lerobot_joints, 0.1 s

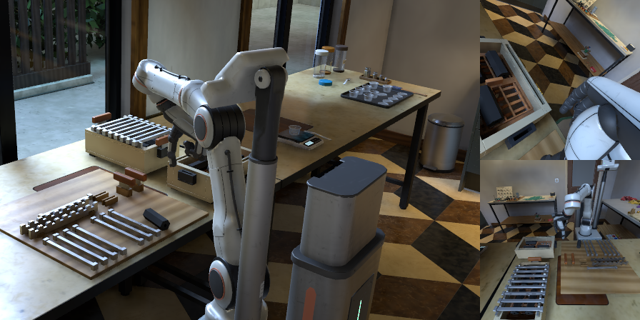R joints 26 17 77 -79 133 75, 459 -329 144, 3 -1 -100, -89 -46 -2, 61, tips 21 10 177, 21 123 178, 9 62 105, -14 57 94, -31 55 85. Torso joints 237. Base. Camera -575 1061 867, 49 -79 -38, -83 -55 8
{"j1.pos": 26.2, "j2.pos": 17.4, "j3.pos": 77.3, "j4.pos": -79.0, "j5.pos": 133.1, "j6.pos": 74.9, "grip.pos": 45, "thumb_x.pos": 21.2, "thumb_y.pos": 9.9, "thumb_z.pos": 176.7, "index_x.pos": 21.2, "index_y.pos": 122.9, "index_z.pos": 177.9, "middle_x.pos": 9.1, "middle_y.pos": 61.8, "middle_z.pos": 105.2, "ring_x.pos": -14.1, "ring_y.pos": 57.2, "ring_z.pos": 93.8, "little_x.pos": -30.6, "little_y.pos": 55.1, "little_z.pos": 84.8, "t1.pos": 236.7, "forward.pos": 0.0, "left.pos": 0.0, "turn_left.pos": 0.0}

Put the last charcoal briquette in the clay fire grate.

{"j1.pos": 24.2, "j2.pos": 17.8, "j3.pos": 77.9, "j4.pos": -80.2, "j5.pos": 142.1, "j6.pos": 79.1, "grip.pos": 44, "thumb_x.pos": 21.2, "thumb_y.pos": 9.5, "thumb_z.pos": 176.7, "index_x.pos": 21.2, "index_y.pos": 123.1, "index_z.pos": 177.9, "middle_x.pos": 9.1, "middle_y.pos": 61.8, "middle_z.pos": 105.3, "ring_x.pos": -14.2, "ring_y.pos": 57.2, "ring_z.pos": 93.3, "little_x.pos": -30.3, "little_y.pos": 55.2, "little_z.pos": 85.0, "t1.pos": 236.7, "forward.pos": 0.0, "left.pos": -0.2, "turn_left.pos": 0.0}
